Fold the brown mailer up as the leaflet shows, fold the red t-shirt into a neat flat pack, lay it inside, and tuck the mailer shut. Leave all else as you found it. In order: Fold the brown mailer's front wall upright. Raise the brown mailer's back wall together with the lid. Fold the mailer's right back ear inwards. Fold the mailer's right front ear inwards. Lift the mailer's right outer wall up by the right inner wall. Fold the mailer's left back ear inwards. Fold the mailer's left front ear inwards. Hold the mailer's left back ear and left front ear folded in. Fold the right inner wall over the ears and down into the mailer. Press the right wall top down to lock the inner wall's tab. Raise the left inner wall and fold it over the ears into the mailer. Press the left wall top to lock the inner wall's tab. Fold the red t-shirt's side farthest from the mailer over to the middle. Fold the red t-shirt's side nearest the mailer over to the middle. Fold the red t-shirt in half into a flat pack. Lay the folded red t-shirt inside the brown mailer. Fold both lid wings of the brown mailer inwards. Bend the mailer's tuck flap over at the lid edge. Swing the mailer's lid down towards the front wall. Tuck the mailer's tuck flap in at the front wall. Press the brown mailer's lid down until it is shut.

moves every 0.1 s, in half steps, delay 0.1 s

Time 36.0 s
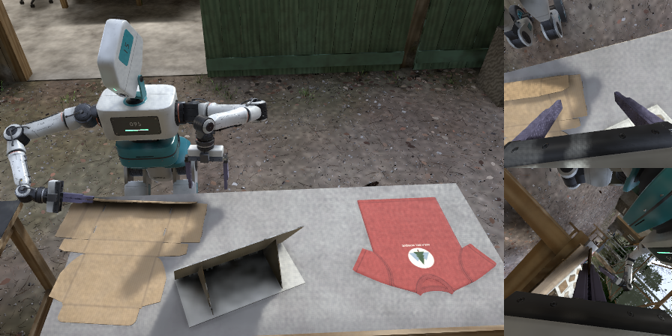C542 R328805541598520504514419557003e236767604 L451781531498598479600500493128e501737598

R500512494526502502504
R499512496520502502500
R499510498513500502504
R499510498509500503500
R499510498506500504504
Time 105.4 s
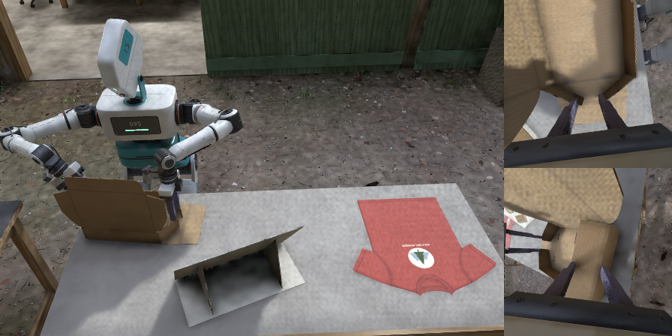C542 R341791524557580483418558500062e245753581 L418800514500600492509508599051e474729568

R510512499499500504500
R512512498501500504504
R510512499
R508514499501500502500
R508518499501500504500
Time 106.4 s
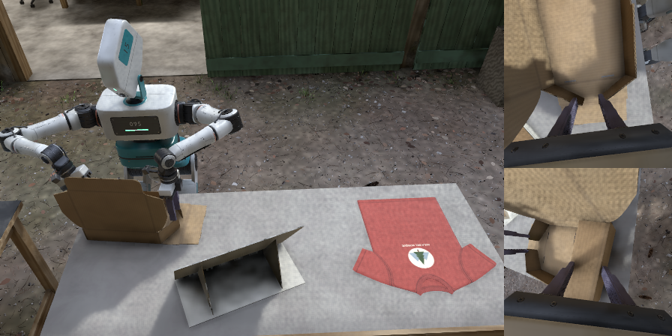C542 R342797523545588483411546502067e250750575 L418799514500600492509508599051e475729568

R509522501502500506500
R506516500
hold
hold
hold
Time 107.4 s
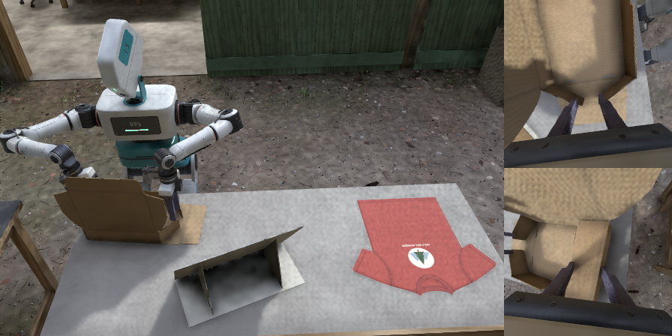C542 R342799524534593484406535504064e254748571 L418799513500600492509508599051e475729568

R504506501502502512495
R504504501502502512500
R504504501503500509500
R504506501503500509500
R504506501501500510497
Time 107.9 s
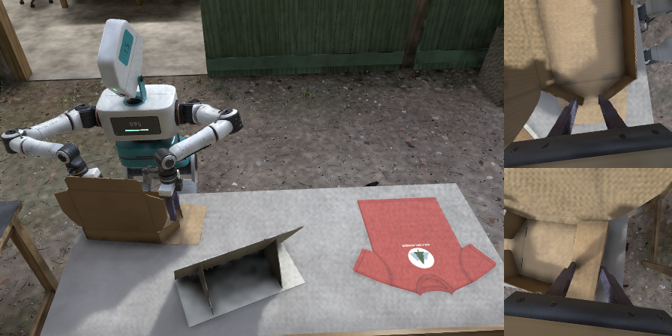C542 R342800524522596486403524506059e259745566 L418800513500600492509508599051e475729568

R503504501501502510500
R504504501503502509497
R503506501503500509500
R504506501503500509500
R503506501503500509500
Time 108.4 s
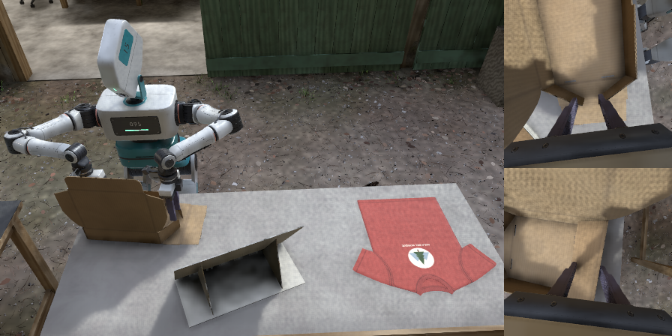C542 R342801524510599487401511508055e266742562 L418800513500600492509508599051e475729568

R503504501503500509496
R503504501503502509500
R504506501503502508497
R503508501503500508500
R503508501503500508495
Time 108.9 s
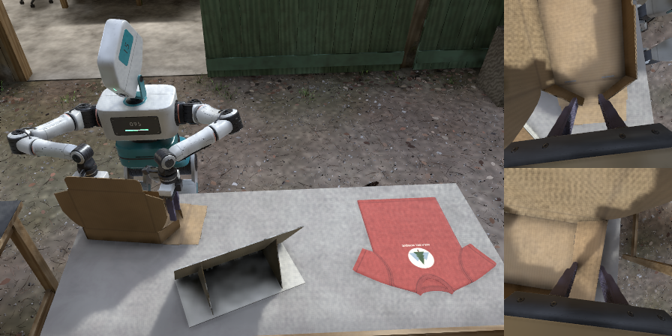C542 R341802524501599489400502510050e271740559 L418799513500600492509508599051e475729568

R503510501504500505500
R503514501503500503494
R501518502
R503522501504498499492
R501524502
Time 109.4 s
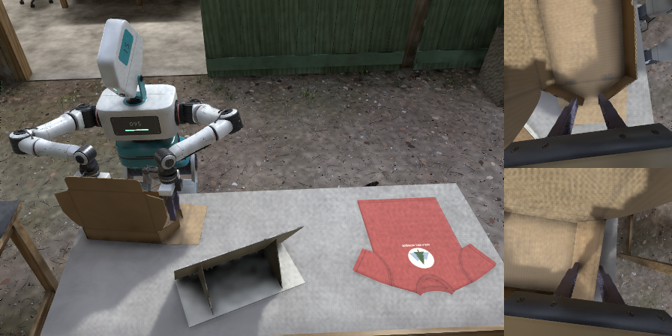C542 R340803524496599490401497510039e273740558 L418799513500600492509508599051e474729568

R502522499503498497493
R498522501502500499495
R500520500502500499494
R498518501
R496516501
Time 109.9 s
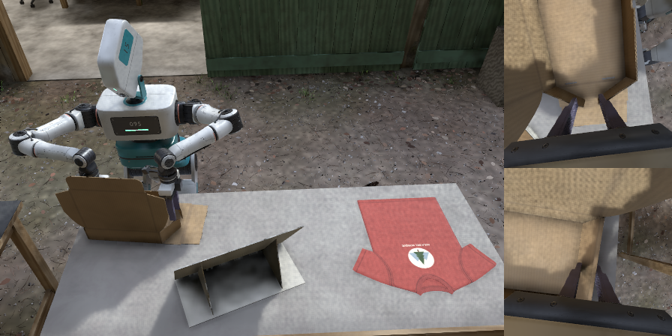C542 R340805524498600491400499510032e272741558 L418799514500600492510508599051e474729568

hold
hold
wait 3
R496508501502500499495
R496508501501500497500
R494510502501500497493
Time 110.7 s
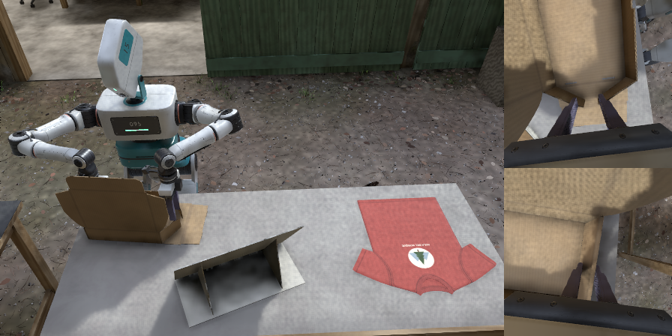C542 R339806524499600491400500510026e270742559 L418799514500600492509508599051e474729568

R492508501
R494508500501498502493
R492510501
R490510501501498502493
hold
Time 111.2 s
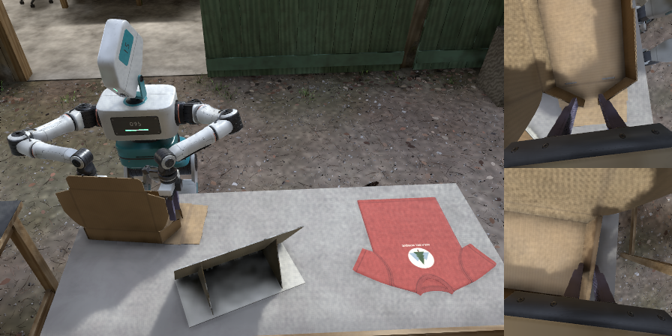C542 R338806524500600491400501510022e269743560 L418799514500600492509508599051e474729568

R490510501
R488510502
hold
hold
hold
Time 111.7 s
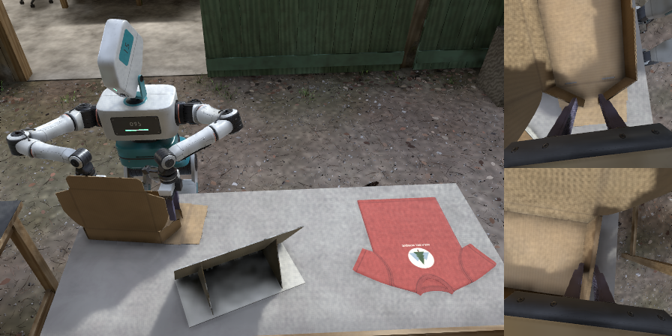C542 R338806525501600490401502510021e268743560 L418799514499600492509508599052e474729568

R492506501502500506490
R496502501
R496498501503500503500
R494496500503498501500
hold
R496500501
hold
